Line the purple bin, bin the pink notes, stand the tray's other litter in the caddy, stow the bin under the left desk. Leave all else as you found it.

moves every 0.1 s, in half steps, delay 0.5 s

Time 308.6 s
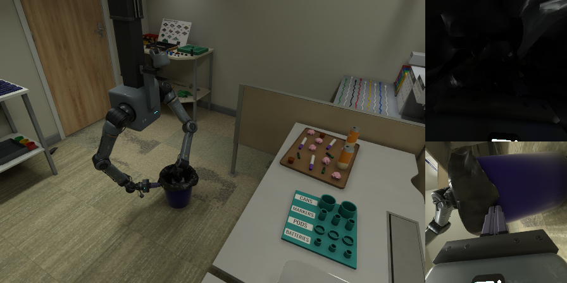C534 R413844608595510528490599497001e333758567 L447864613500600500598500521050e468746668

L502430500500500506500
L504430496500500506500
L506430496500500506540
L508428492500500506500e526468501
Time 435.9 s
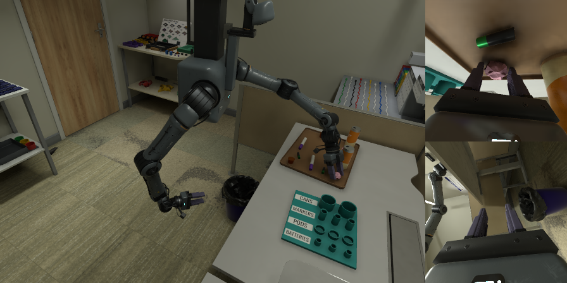C534 R498762501593510536490599497040e438672461 L668711495526586457586500551052e608630582

hold
L500500500500500500494
hold
L500500500500500500494
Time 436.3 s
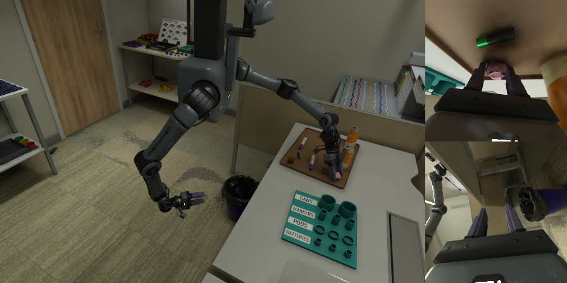C534 R498762501593510536490599497040e438672461 L668711495526586457586500551045e608630582

hold
hold
L500500500500500500494
hold
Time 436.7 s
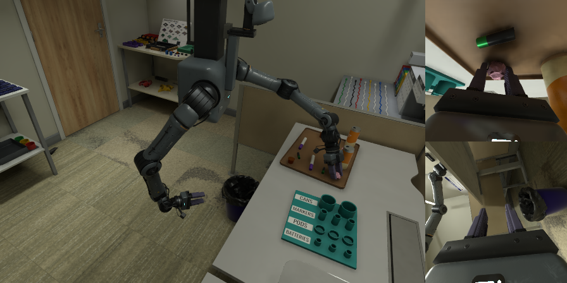C534 R498762501593510536490599497040e438672461 L668711495526586457586500551039e608630582

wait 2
L482464514500500500494e511478536
L463432531e516464572
L445434549e508470594
L429456562502500502504
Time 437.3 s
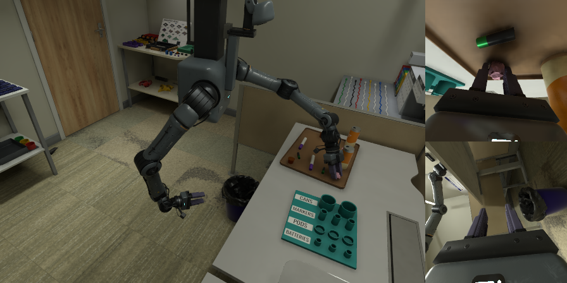C534 R498762501593510536490599497040e438672461 L668711495526586457586500551034e608630582

L420472566
L416484568
L416494570
L416502572502500502500e476496583
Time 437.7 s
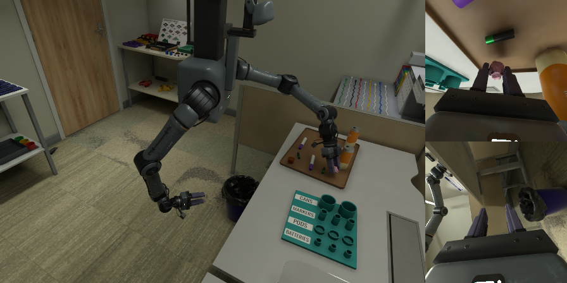C534 R498762501593510536491599497040e438672461 L661701501527586457586499552033e610624595

L416506570e474492577
L418508570
L418510570
L416512570502500502500
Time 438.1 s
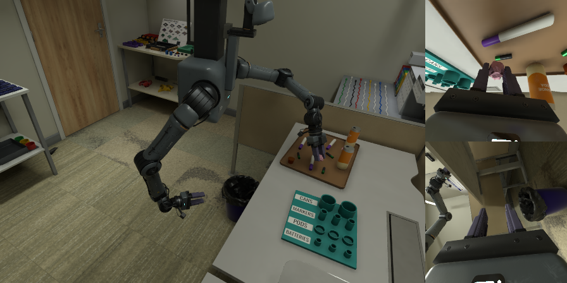C534 R498762501593510536490599497040e438672461 L644696515526587458585499552032e606624616

L418512568
L418514568
L418516568502500502500
L418520568e444492565
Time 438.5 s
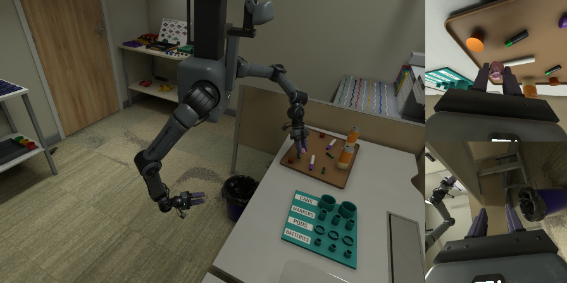C534 R498762501593510536491599497040e438672461 L626698531526587459585499552032e599623633

L420528566502500502500e441490561
L424536566
L427548562502502502500
L431562558504502504500
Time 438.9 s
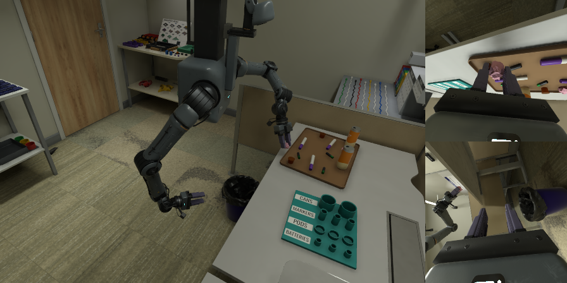C534 R498762501593510536490599497040e438672461 L607701546525588460585499552032e589623648

L441574549504500504500
L449582543504500502500
L457590539504500502500
L465596533504500504500
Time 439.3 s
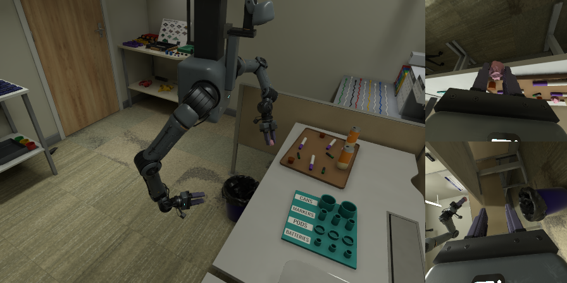C534 R498762501593510536491599497040e438672461 L590709561524589461586499552032e575622661

L473600525506500504500e512544480
L476604519506500502500e517552472
L480604516506500502500
L478604519506500504500
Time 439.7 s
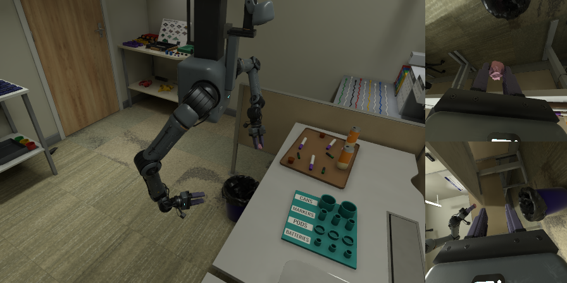C534 R498762501593510536490599497040e438672461 L579727571522591464586500552032e567625664

L478604519506500504500
L478604519506500504500
L478604517506500504500e505560456
L480602516506500504500e503560452
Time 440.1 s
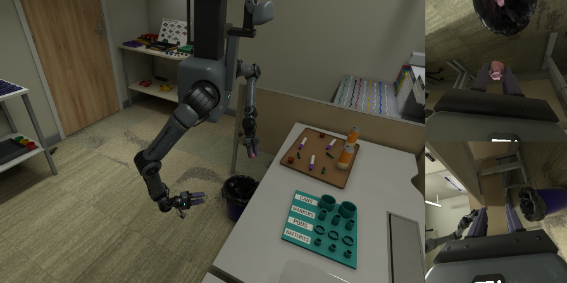C534 R498762501593510536490599497040e438672461 L573750575520593468586500551032e570637659

L480602516506500504500e493560452
L478604519506498504500e487562450
L480604516e481564444
L484604514504500502500
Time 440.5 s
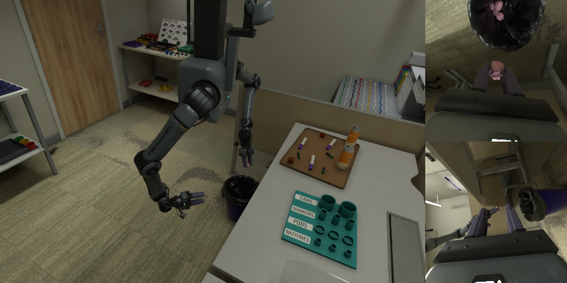C534 R498762501593510536490599497040e438672461 L569773580517595472586500551032e571650650

L490606510504500502500
L496606506504500502500
L500592504
L502580502
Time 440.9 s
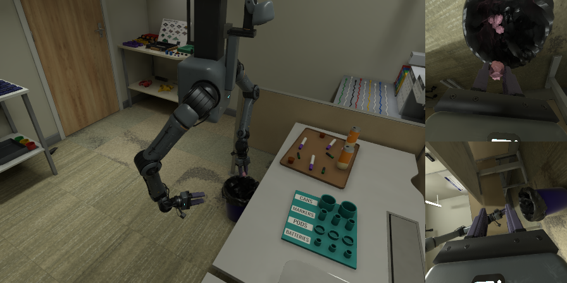C534 R498762501593510536490599497040e438672461 L564796583515596476585500552032e568664639

L502566504
L502536504
L502510504
hold
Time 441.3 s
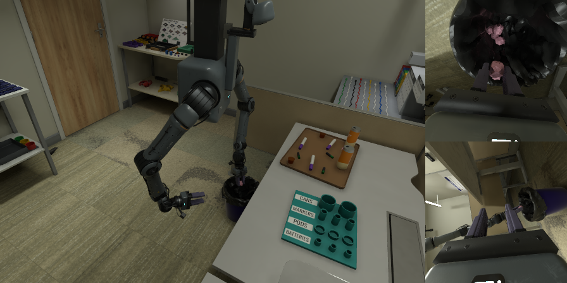C534 R498762501593510536490599497040e438672461 L563818584513597477586500552032e559679623

hold
L502500502
L500500500500500500528
hold
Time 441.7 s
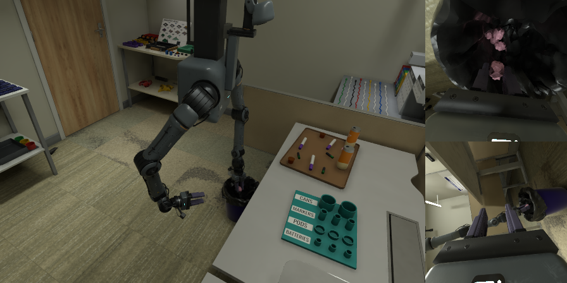C534 R498762500593510536490599497040e438672461 L562827584513597478586500552032e551685611

hold
hold
L500500500
hold
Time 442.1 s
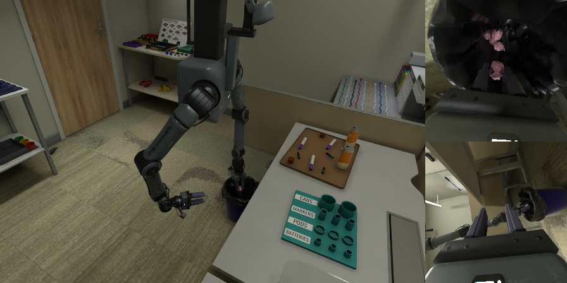C534 R498762501593510536490599497040e438672461 L563827585513597478586500552032e551685612

hold
L500482500
L500452500e550464563
L504430504500500500510e560450577
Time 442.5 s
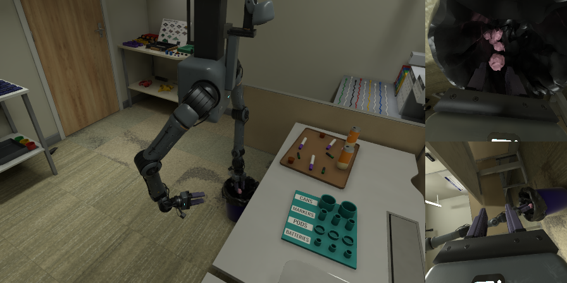C534 R498762501593510536490599497040e438672461 L563827585513597478586500552058e551685612

L508414504498494498500e550442581
L512402498498488496500e538438581
L516396496498482494500e528438577
L524394493496474492500e516440572
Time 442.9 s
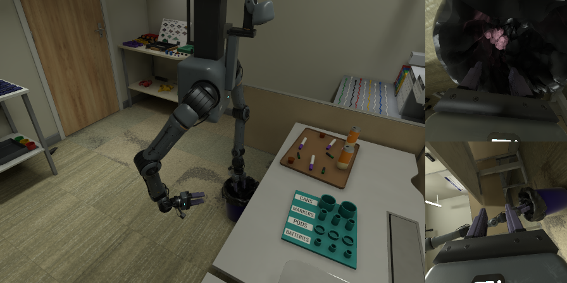C534 R498762500593510536490599497040e438672461 L562823584513597478586500552060e556681618

L530394493494470490500e507444562
L530396495496470488500e503448554
L530396495496470488500e499450550
L530396495496470490500e497452546
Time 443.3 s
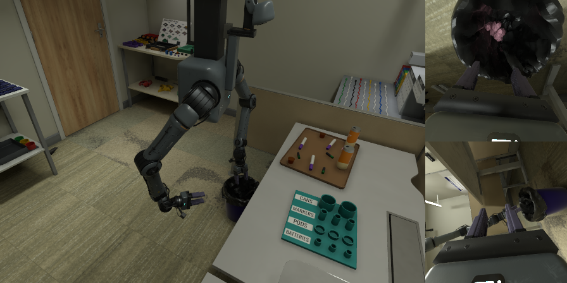C534 R498762501593510536491599497040e438672461 L565805585517596478582498557070e564672632

L530396495496470490500e495454540
L532396495496468488500e495458534
L532396497496468488500e495462530
L530396497496470488500e495466526
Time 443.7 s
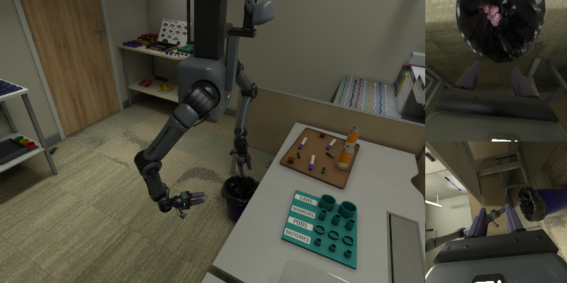C534 R498762501593510536491599497040e438672461 L571778583530593481565494575070e566656648

L530396497496470488500e495470522
L530396495496468488500e498478516
L536398495496470488500e502488506
L542402495496472488500e510502494
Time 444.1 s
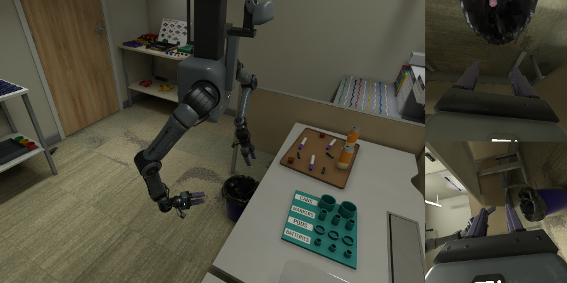C534 R498762501593510536491599497040e438672461 L578755583541590486546493589070e565647656

L538424497498476492500
L526456497498486496500
L520476498500492496500
L518480500500494496500e523510477
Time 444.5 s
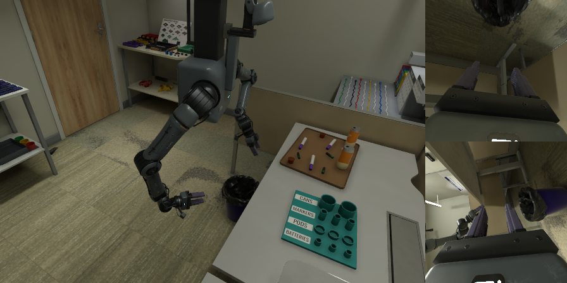C534 R498762501593510536490599497040e438672461 L584732582550586494524493597070e565641660

L518480496500494496500e537510469
L520480498500492496500e551504463
L518480494498494498500e563490454
L516480496498494498500e577462454
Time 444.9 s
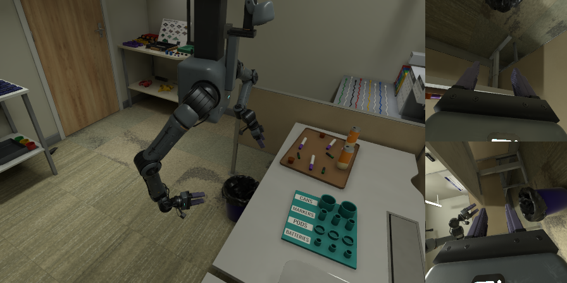C534 R498762501593510536491599497040e438672461 L590720581554584499512494599070e567642658

L534468499500490496500e555454475
L562448497500484494500e510476504
L578440488500482494500e484508512
L586446484500484496500e482530500
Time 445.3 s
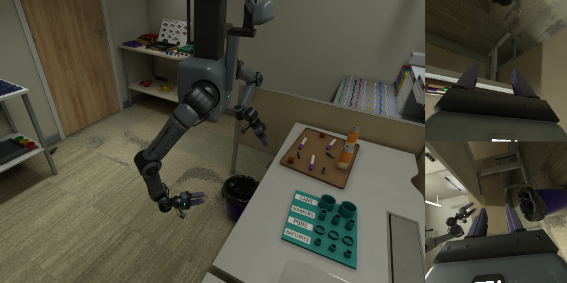C534 R498762501593510536490599497040e438672461 L593716580555583500507495600070e577642650

L588458482498488496500e482546488
L586470482498490496500e480556482
L584478486500492496500e479558476
L590480484500494496500e481566462
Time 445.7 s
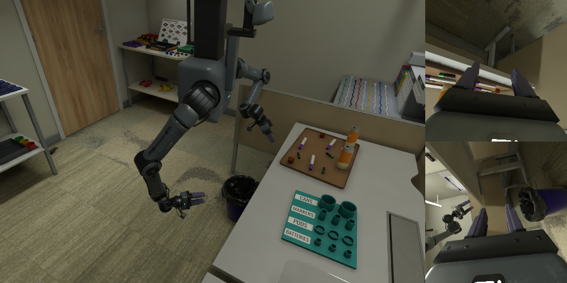C534 R498762501593510536491599497040e438672461 L605706579558581505497496600070e582637648

L600478480498494496500e481574446
L605480477498494496500e482578432
L608480479500494496500e482576418
L606480479500494496500e484570406
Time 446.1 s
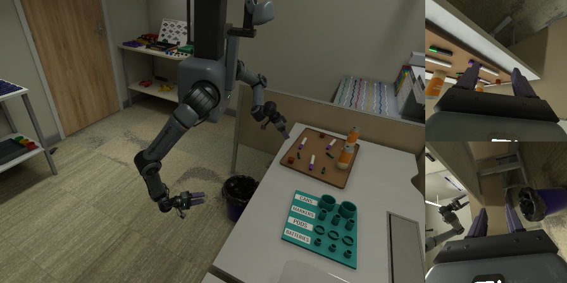C534 R498762501593510536490599497040e438672461 L623699575559580509489497599070e578649644

L606482479500494494500e490558396
L605484477500494494500
L607482477498494496500
L609484475498494496500
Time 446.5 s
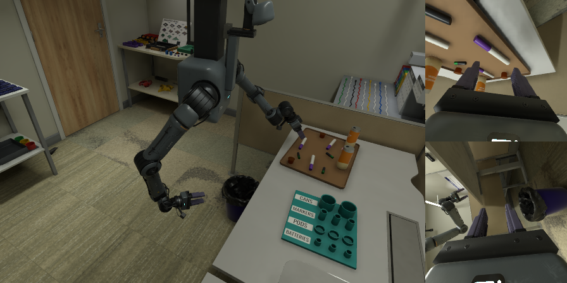C534 R498762501593510536491599497040e438672461 L645695570560580511484498599070e574666630

L609488475500494494500
L609490475500494494500
L609492475500494494500
L609496475500496494500
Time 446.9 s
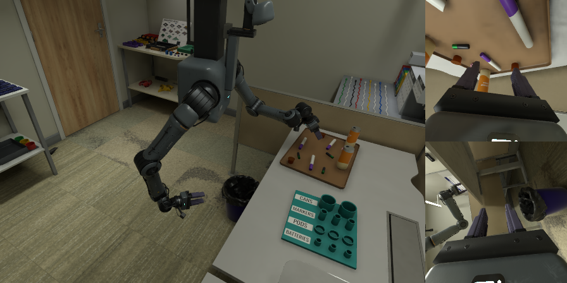C534 R498762501593510536490599497040e438672461 L668692566560579514480498598070e574675605

L607498475500496494500
L583502478500496494500
L554508485
L526510493
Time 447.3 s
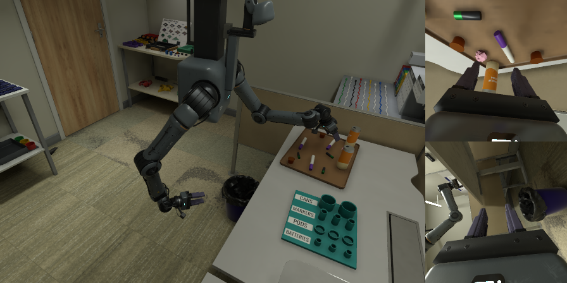C534 R498762501593510536490599497040e438672461 L688692562560578516475499597070e579673587

L510506498498500496500
hold
hold
hold
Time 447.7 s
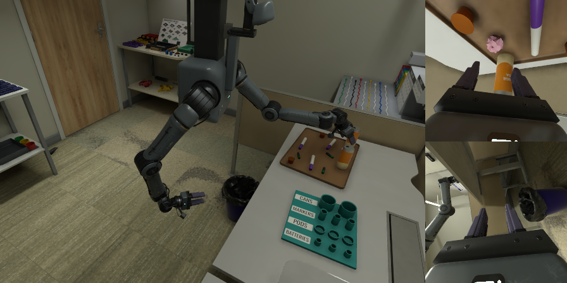C534 R499762501593510536491599497040e438672461 L708695558561577518472499596070e591658571

L502498500
L502502500
L504526498
L510554496502500500500
